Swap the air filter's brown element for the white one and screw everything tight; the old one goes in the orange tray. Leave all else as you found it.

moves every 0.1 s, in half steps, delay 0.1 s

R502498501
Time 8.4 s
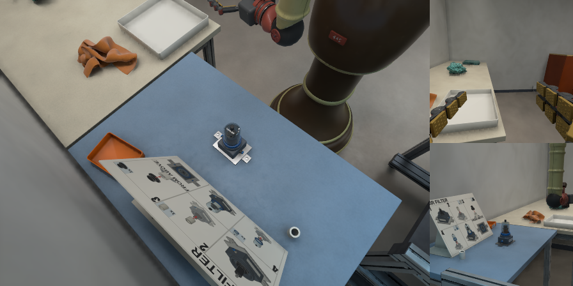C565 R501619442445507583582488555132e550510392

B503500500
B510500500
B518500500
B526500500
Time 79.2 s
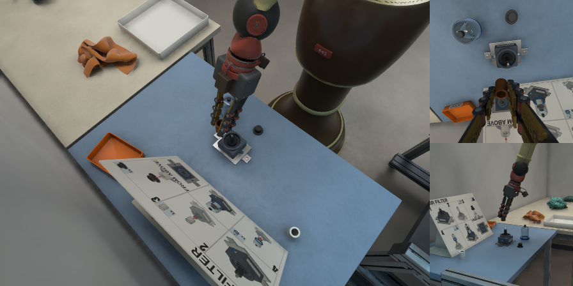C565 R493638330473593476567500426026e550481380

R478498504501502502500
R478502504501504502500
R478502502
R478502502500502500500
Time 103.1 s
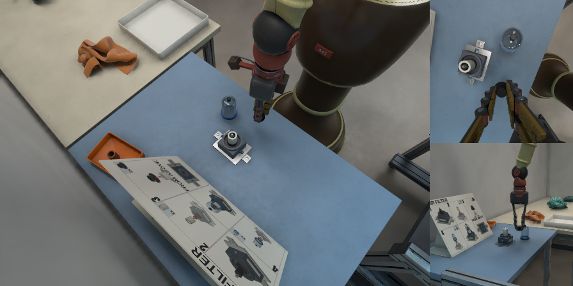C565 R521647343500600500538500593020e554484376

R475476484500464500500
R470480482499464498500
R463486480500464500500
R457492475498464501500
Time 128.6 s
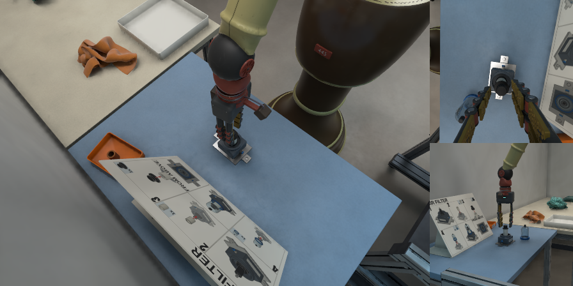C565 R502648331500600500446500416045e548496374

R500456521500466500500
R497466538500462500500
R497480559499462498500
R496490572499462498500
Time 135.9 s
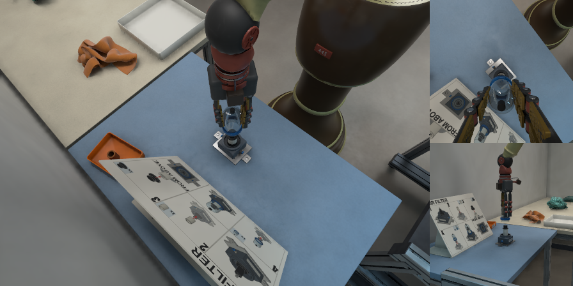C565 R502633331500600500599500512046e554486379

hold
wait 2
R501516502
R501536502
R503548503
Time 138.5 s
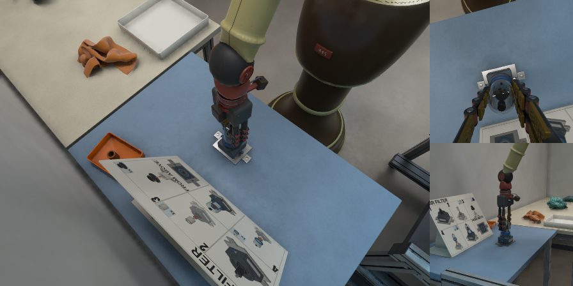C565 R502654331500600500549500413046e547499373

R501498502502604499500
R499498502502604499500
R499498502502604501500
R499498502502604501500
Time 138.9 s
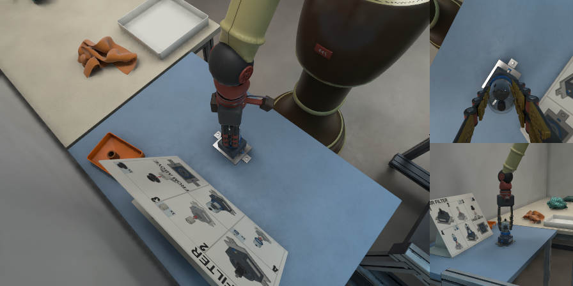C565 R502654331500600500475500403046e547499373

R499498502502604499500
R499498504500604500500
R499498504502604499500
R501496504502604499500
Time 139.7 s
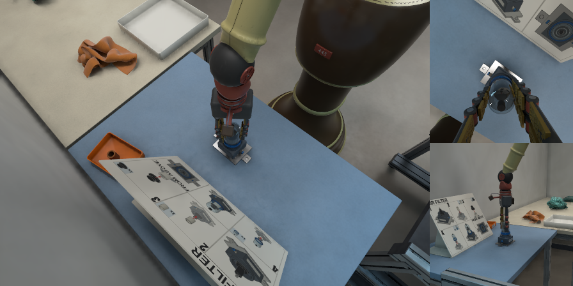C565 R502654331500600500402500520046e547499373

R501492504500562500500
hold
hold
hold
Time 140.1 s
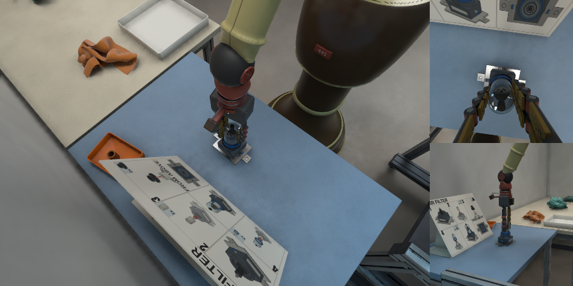C565 R502654331500600500416500554046e547499373

R501496504500500500500
hold
hold
hold
R501496502500500500500
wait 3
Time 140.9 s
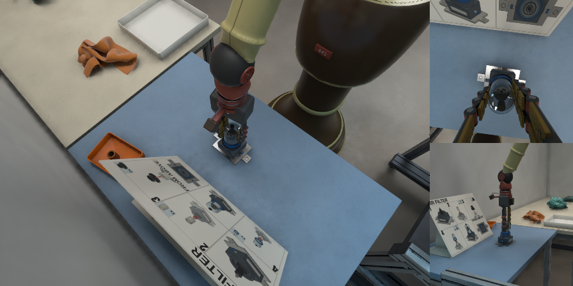C565 R502654331500600500416500554046e547499373

R501494504500498500510
R501494504500496500509
R501492504500496500500
R501492504500488500500
R501496502500452500500
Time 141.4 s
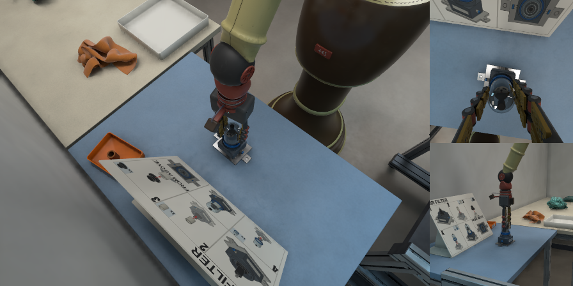C565 R502653331500600500415500552054e547498373

R501498502500412500500
R499498502500392500500
R499496502500388500500
R501496502500386500500
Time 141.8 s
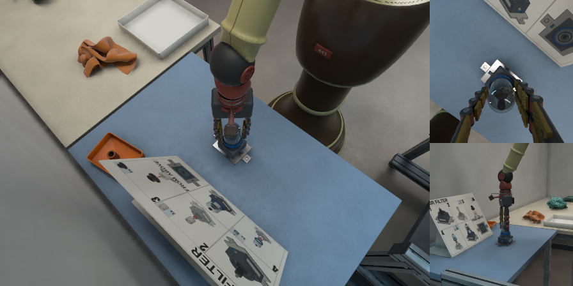C565 R502654331500600500400500492055e547499373

R501496502499386498500
R501498504499388498500
R501498504500388500500
R501498504500386500500
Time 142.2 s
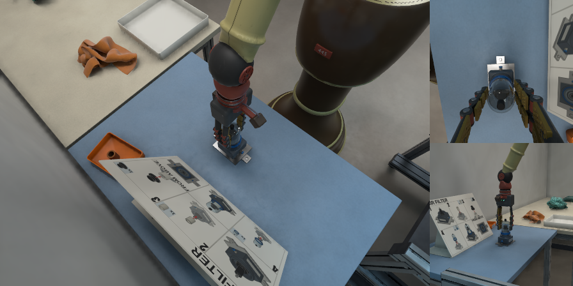C565 R502654331500600500438500421055e547499373

R501496502500386500500
R501496502500388500500
R501498502498388501500
R501498504498388499500
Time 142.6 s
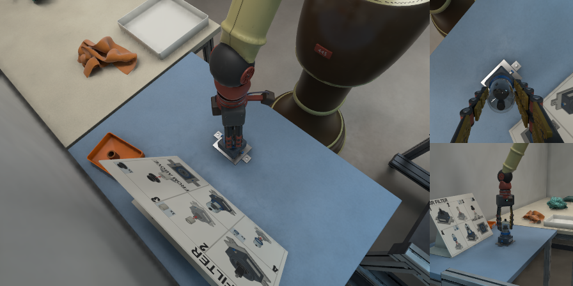C565 R502654331500600501516501401055e547499373

R499498504500388500500
R499496502500386500500
R501496502500386500500
R501496502500388500500
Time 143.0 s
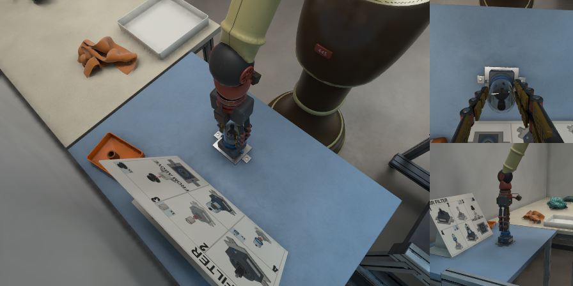C565 R502654331500600500583500445055e547499373

R501498502500388500500
R501498502498388501500
R501498502498386501500
R501496504500386500500
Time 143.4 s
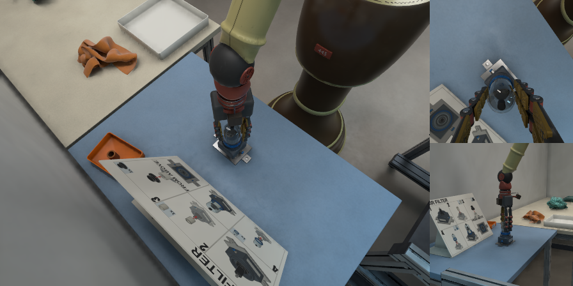C565 R502654331500600500597500523055e547499373

R501496502500388500500
R501496502500388500500
R501498502500388500500
R501498502498386501500
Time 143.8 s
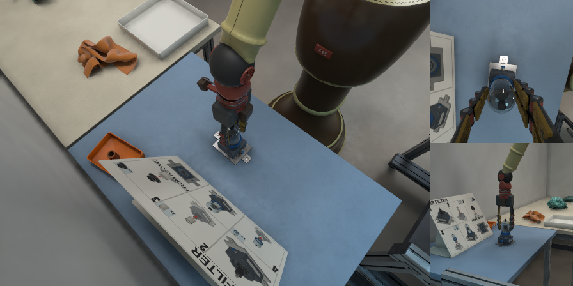C565 R502654331500600501549500587055e547499373

R499496502498386499460
R499496504500388500460
R501496504500396500460
R502498501500434500500
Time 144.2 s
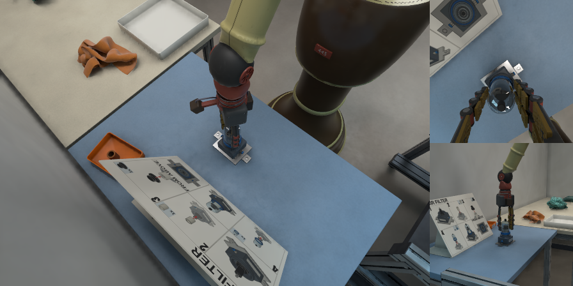C565 R502654331500600500469500595053e547499373

R501496502500484500460
R501496502500544500490
R499496502500588500490
R501498502500610500490
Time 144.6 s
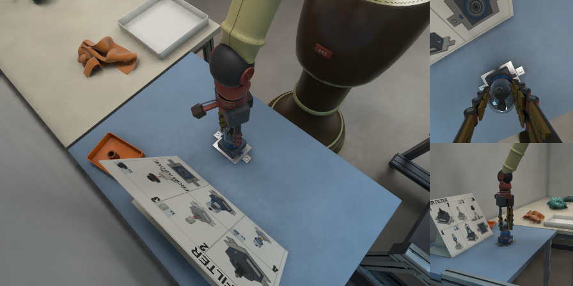C565 R502654331500600501472500596046e547499373

R501498502500614500500
R501498502500614500500
R501498502500614500500
R501498502500614500500
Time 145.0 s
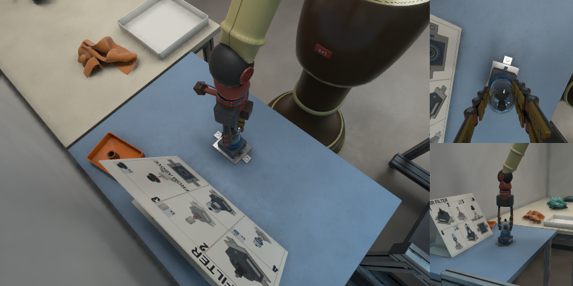C565 R502654331500600500551500586046e547499373

R501498502500612500500
R501498502500612500500
R501498502500614500500
R501498502500614500500
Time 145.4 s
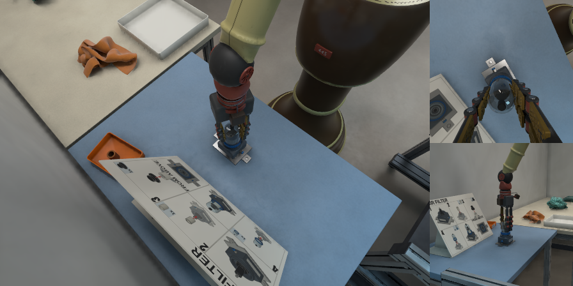C565 R502654331500600500598500521046e547499373

R501498502500614500500
R501498502502614499500
R501498502502612499500
R501498502500612500500
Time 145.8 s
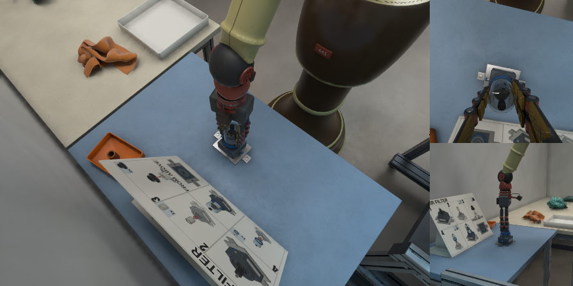C565 R502654331500600500581500442046e547499373

R501496502500614500500
R501496502500614500500
R501496502501614502500
R501498502501614502500
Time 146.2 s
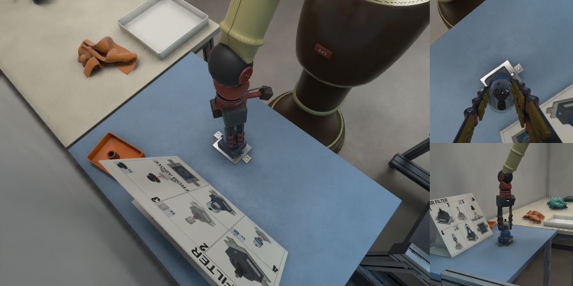C565 R502654331500600500512500401046e547499373

R501498502500612500500
R501498502500612500500
R501498502502614499500
R501496502502614499500
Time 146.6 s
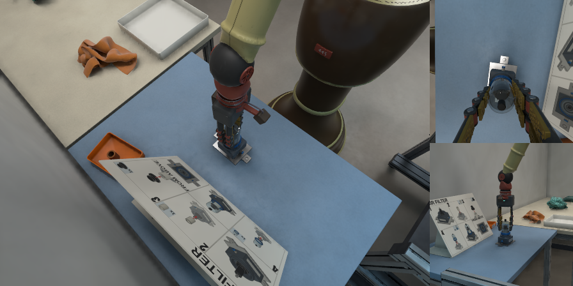C565 R502654331500600500436500424046e547499373

R501496502500614500500
R501496502500614500500
R501498502500614500500
R501498502500612500500
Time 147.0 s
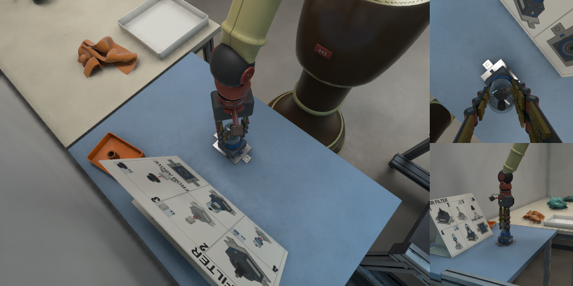C565 R502654331500600500400500496046e547499373

R501496502500604500500
R499496502500568500500
hold
hold
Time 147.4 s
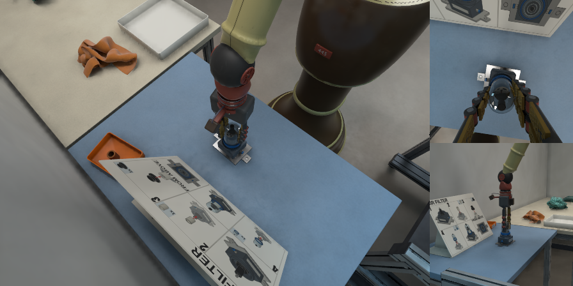C565 R502654331500600500416500554046e547499373

R499496502500500500500
hold
R501496502500500500510
hold
R499496502500498500500
R499496502500496500500
R501498502500488500500
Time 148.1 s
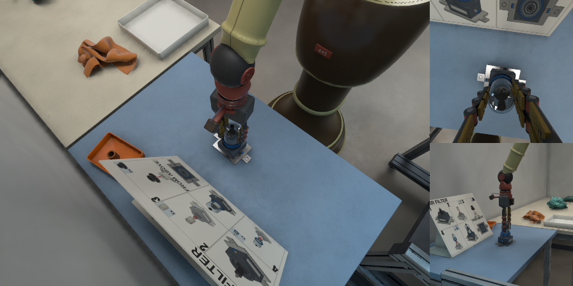C565 R502654331500600500416500554048e547499373

R503498503499452498500
R501498504499412498500
R499496502500392500500
R501496502500388500500
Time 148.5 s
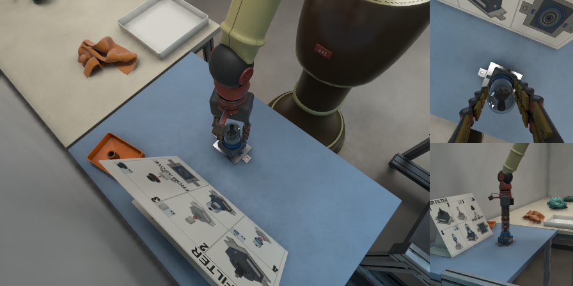C565 R502654331500600500403500523056e547500373

R503496503500386500500
R501496504498386501500
R501496504498388501500
R499496502500388500500
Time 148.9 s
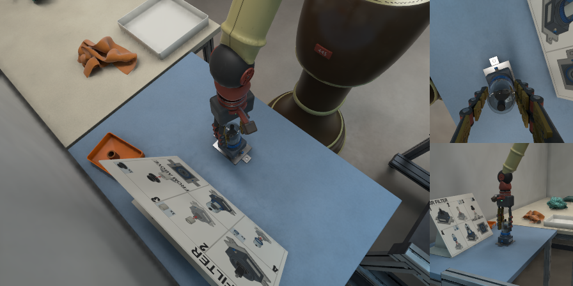C565 R502654331500600500417500444056e547499373

R501498502500388500500
R501498502500388500500
R501498502500386500500
R499496502500386500500
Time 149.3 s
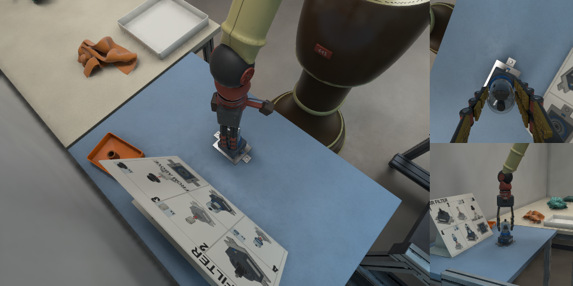C565 R502654331500600500485500401056e547500373

R499496504500388500500
R501496504500388500500
R501496502499388498500
R501496502499386498500
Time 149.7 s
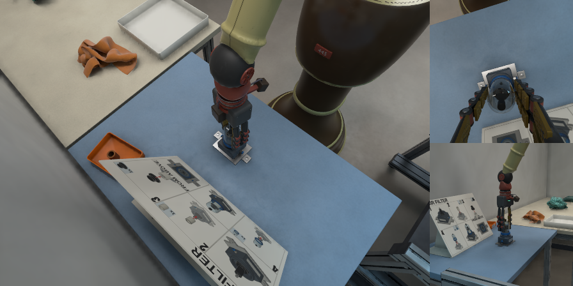C565 R502654331500600500562501422056e547500373

R499498502500386500500
R501498504498388501500
R501496502498388501500
R501496502500388500500
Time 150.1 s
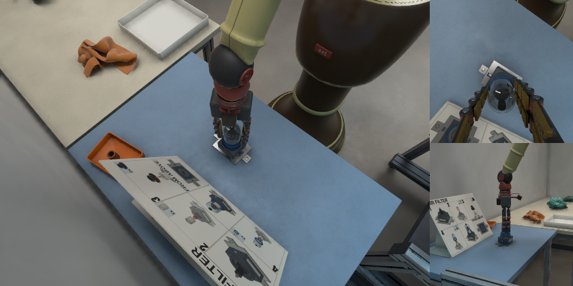C565 R502654331500600500600500493056e547500373

R501496502500386500500
R501498502500386500500
R501496504498388501500
R501496504498388501500
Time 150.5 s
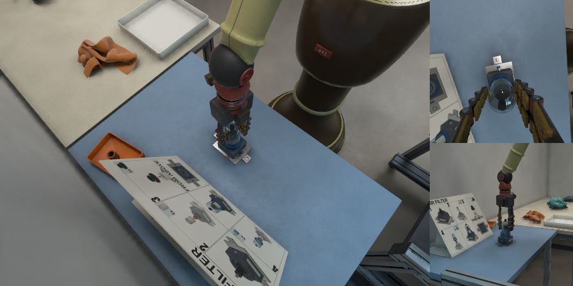C565 R502654331500600501573500569056e547500373

R501496504500388500500
R501498502500386500460
R501498502500386500460
R501496502500396500460
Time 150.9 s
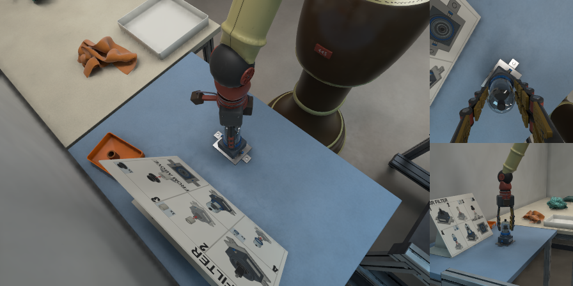C565 R502654331500600500499500600056e547500373

R501496502499434498500
R501496502498484499500
R499498504498544501460
R501496504500588500460
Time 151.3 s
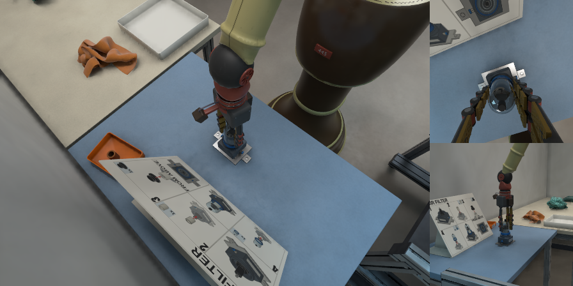C565 R502654330500600500453500588048e547500373

R501498502500610500490
R501498502500614500490
R501498502502614499490
R501498502502614499500
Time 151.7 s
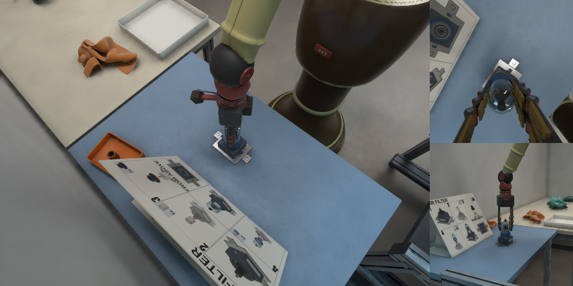C565 R502654331500600500523500597046e547500373

R501498502500614500500
R501498502500614500500
R501498502499612498500
R501498502499612498500
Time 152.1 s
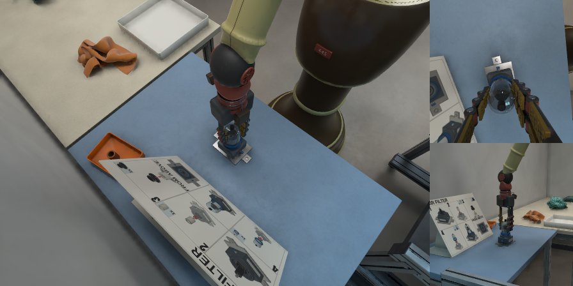C565 R502654331499600500587501549046e547500373

R501498502500614500500
R501498502500614500500
R501498502499614498500
R501498502500614500500
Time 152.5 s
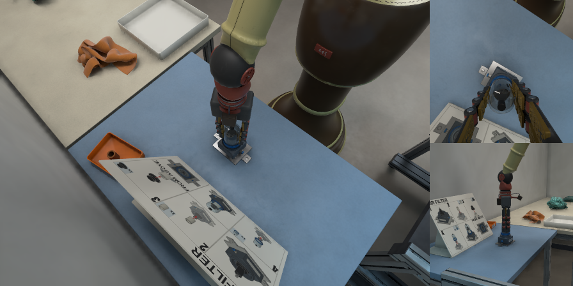C565 R502655331499600500595501470046e547500373

R501498502500614500500
R501498502500614500500
R500498500500612500500
R501498502500612500500
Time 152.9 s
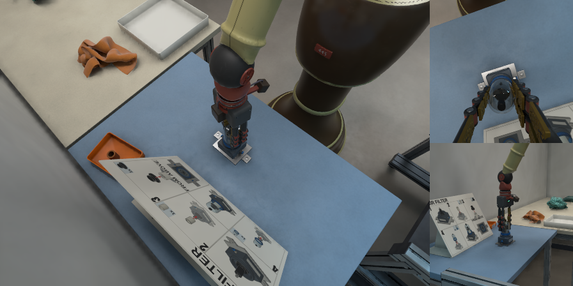C565 R502655331500600501542500409046e547500373

R501498502500614500500
R501498502500614500500
R501498502500614500500
R499498502500614500500
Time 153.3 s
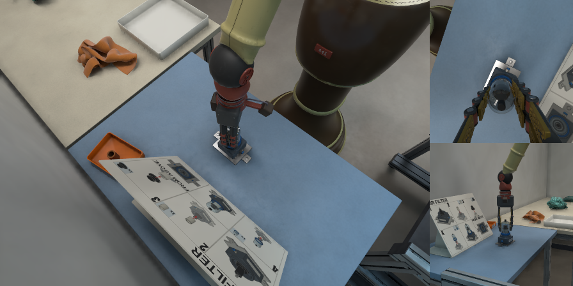C565 R502655331500600500462500408046e547500373

R499498502500612500500
R499498502500612500500
R499498502502614499500
R499498502502614499500
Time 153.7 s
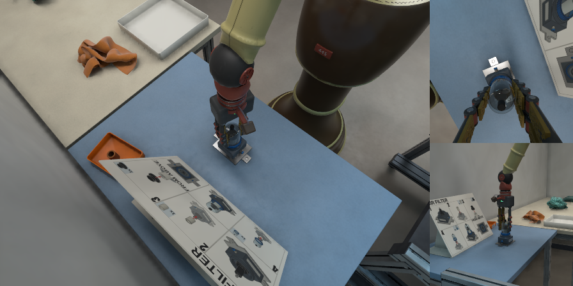C565 R502655331500600500406500465046e547500373

R501498502500614500500
R501496502500606500500
R501496502500568500500
hold
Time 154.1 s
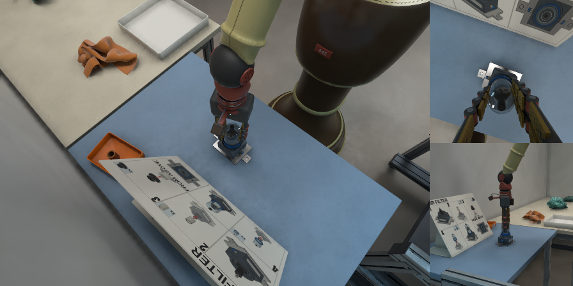C565 R502655331500600500410500544046e547500373

hold
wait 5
R501496504500500500510
R501496504500498500500
hold
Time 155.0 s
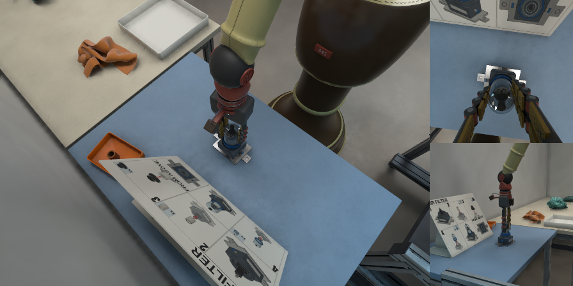C565 R502655331500600500416500554046e547500373

R501496502500490500500
R501496502500454500500
R501496502500416500500
R501496502500398500500
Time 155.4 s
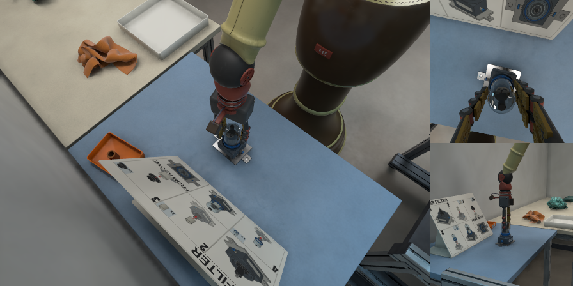C565 R502655331500600500409500541056e547500373

R501496502500394500500
R501498504499394498500
R501498504499394498500
R499496504498394501500
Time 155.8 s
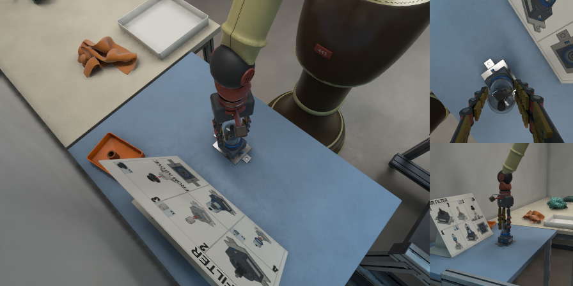C565 R502655330500600500406500467056e547500373

R501496502498394501500
R501496504500394500500
R501498502500394500500
R501498502500394500500
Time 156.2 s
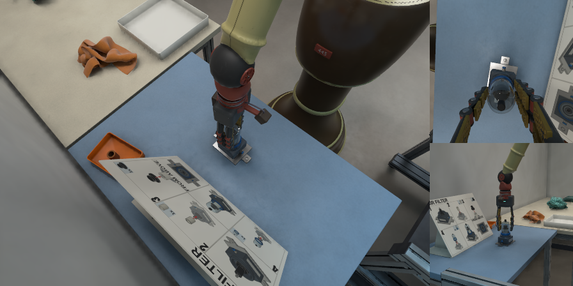C565 R502655331500600500455500410056e547500373

R501498502500394500500
R501496504500394500500
R499496504500394500500
R499496504499394498500
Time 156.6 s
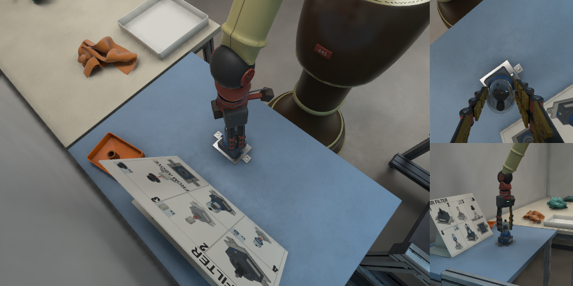C565 R502655331500600500531500405056e547500373

R501496502499394498500
R501496502498394501500
R501498502498394501500
R501498502500394500500
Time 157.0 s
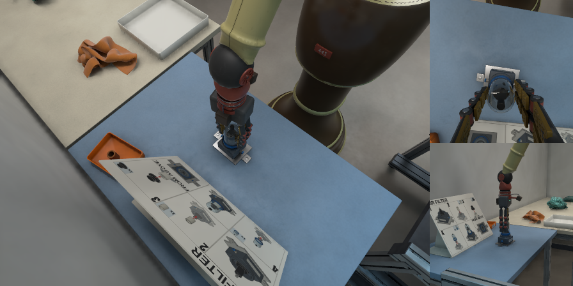C565 R502655331500600500589500454056e547500373

R501498502500394500500
R501496502500394500500
R501496504498394501460
R501496502498394501460
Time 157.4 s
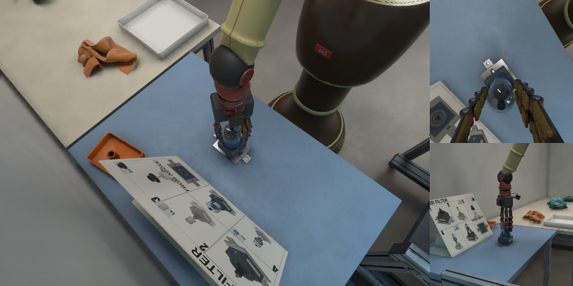C565 R502655331500600501596500529056e547500373

R501496504500402500460
R499496502500438500500
R501498502500480500460
R501498502500504500460
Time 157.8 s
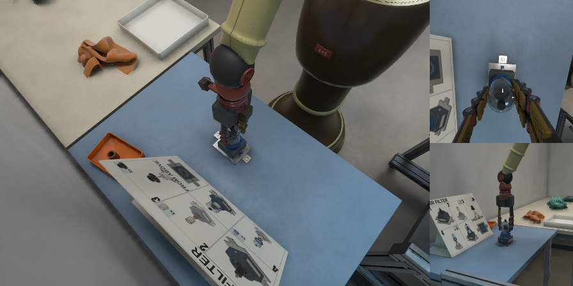C565 R502654331500600500559500581047e547500373

R501498502500516500490
R501498502500532500490
R501498502500552500490
R501498502500578500500
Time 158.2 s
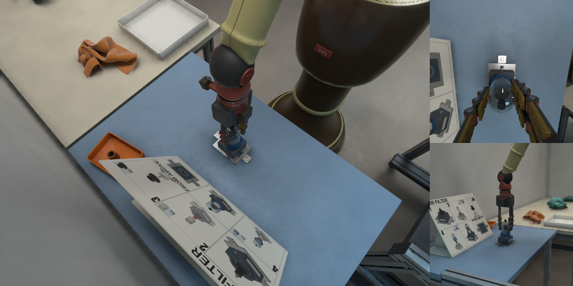C565 R502654331500600500567500574046e547500373

R501498504500600500500
R501498504500610500500
R501498504500614500500
R501498504500614500500
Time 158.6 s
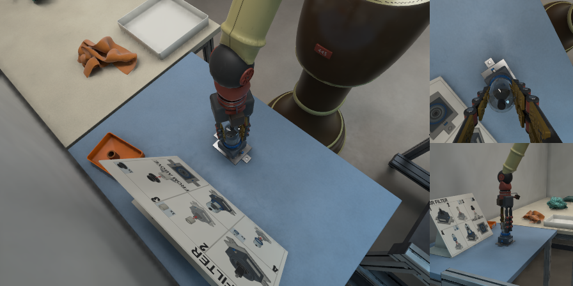C565 R502655331500600500599500517046e547500373

R501498504500612500500
R501498504500612500500
R503498503500614500500
R503498503502614499500
